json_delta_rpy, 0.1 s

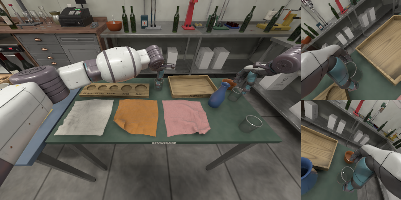R 744 -544 931, 1 1 -100, 97 -24 0, 92, tips 21 1 153, 34 114 155, 9 114 154. L 854 -61 883, -1 -1 -100, -98 18 0, 79, tips 22 -7 153, 34 -107 155, 9 -105 154. Base. Head 0 46. Camera 233 0 1335, 70 0 -72, 0 -100 0

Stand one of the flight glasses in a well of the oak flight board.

{"right": {"grip": 0.78}, "left": {"position": {"x": 0.1, "y": 0.0, "z": -0.6}, "grip": 0.59, "thumb": {"thumb_x": 0.0, "thumb_y": -1.7, "thumb_z": 0.0}, "index": {"index_x": 0.0, "index_y": 1.5, "index_z": 0.0}, "middle": {"middle_x": 0.0, "middle_y": 1.7, "middle_z": 0.0}}}
